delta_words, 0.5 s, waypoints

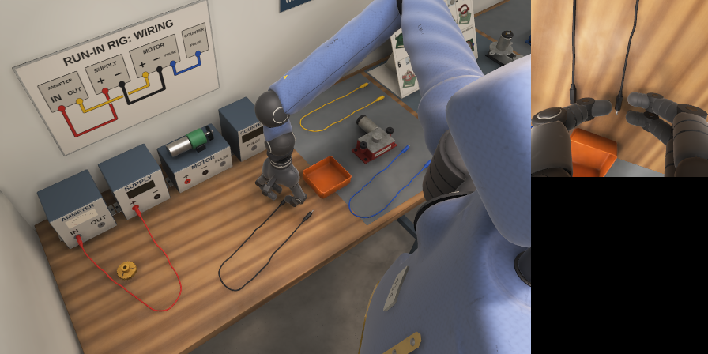R 21 1101 784, 2 100 4, -83 0 56, 21, tips 0 -23 159, 15 21 160, -15 21 160. Base. Camera 1142, -2 79 62, 100 3 0

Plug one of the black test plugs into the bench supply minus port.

R right 1 down 36 away 2 tipaway 0 open 1t500500500i500499499m500500500 B500500500
